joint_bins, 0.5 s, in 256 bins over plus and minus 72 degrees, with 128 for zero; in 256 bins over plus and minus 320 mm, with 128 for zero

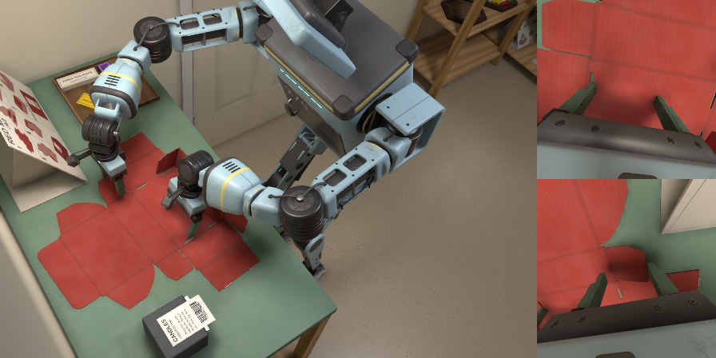R joints 111 28 -96 66 -88 78 -144, 624 -205 862, 0 6 -100, 3 -100 -6, 71. L joints 111 9 -103 86 -109 73 -98, 534 -11 837, 26 0 -97, -1 -100 0, 100. Torso joints 416. Base. Camera 934 649 2128, -43 -39 -81, -77 62 11

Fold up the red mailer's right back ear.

134 121 126 128 132 131 135 161 128 128 128 128 128 128 128 232 128 128 128 128
